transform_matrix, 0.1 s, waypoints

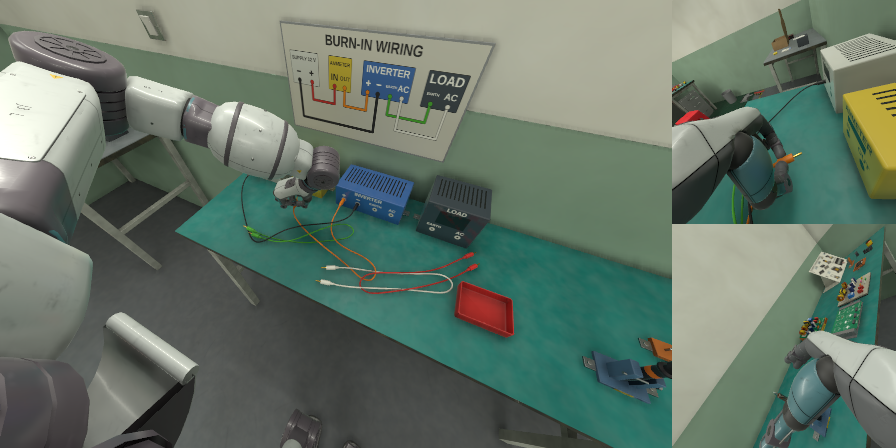R 361 -541 302, 87 45 -19, 43 -89 -13, 119, tips 21 -14 152, 30 130 154, 6 130 155. L 616 397 59, 17 7 -98, 36 -93 0, 0, tips 24 -47 133, 27 -73 136, 9 -56 79. Base. Head 26 51. Camera 191 33 624, 57 28 -77, 44 -90 0
right matrix: 0.226 0.428 0.875 0.361 -0.029 -0.895 0.446 -0.541 0.974 -0.126 -0.190 0.302; gripper: 0.119; thumb: 0.021 -0.014 0.152; index: 0.030 0.130 0.154; middle: 0.006 0.130 0.155
left matrix: 0.918 0.359 0.172 0.616 0.352 -0.934 0.067 0.397 0.184 -0.001 -0.983 0.059; gripper: 0.000; thumb: 0.024 -0.047 0.133; index: 0.027 -0.073 0.136; middle: 0.009 -0.056 0.079
base: 0.000 0.000 0.000
head: 0.453 0.886

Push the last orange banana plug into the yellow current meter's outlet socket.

right matrix: 0.226 0.425 0.877 0.361 -0.030 -0.896 0.442 -0.541 0.974 -0.126 -0.190 0.302
left matrix: 0.959 0.210 0.190 0.627 0.206 -0.978 0.039 0.396 0.193 0.002 -0.981 0.055; thumb: 0.027 -0.067 0.121; index: 0.031 -0.052 0.123
base: 0.000 0.000 -0.001
head: 0.438 0.882
